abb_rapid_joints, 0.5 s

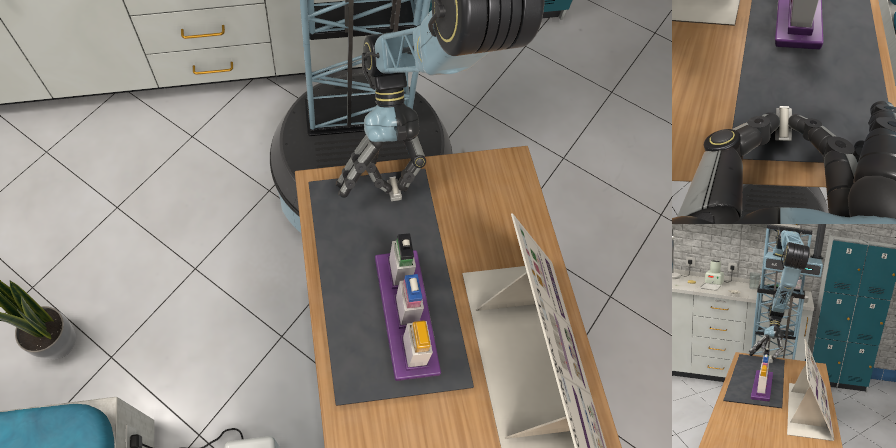R joints -8 88 -5 133 0 -80 98, 468 5 46, 63 2 -77, 4 -100 0, 11, tips 0 -18 176, 30 115 165, 0 16 178, -30 115 165. Torso joints 779. Camera 1148 -178 1229, -45 3 -89, 9 100 -1
MoveAbsJ [-8.0,87.9,-4.8,133.3,-0.1,-80.3,97.5], vmax, fine, tool0;
g_MoveTo 10.7;
Set_thumb [0.0,-18.0,175.7];
Set_index [30.3,115.1,165.0];
Set_middle [0.0,16.0,178.3];
Set_ring [-30.3,114.8,165.3];
Set_torso [779.1];

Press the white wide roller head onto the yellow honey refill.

MoveAbsJ [-10.1,72.2,-8.4,138.5,-3.0,-69.8,100.4], vmax, fine, tool0;
g_MoveTo 0.0;
Set_thumb [0.0,-15.0,174.7];
Set_index [30.3,112.2,167.2];
Set_middle [0.0,10.8,176.8];
Set_ring [-30.3,107.9,169.4];
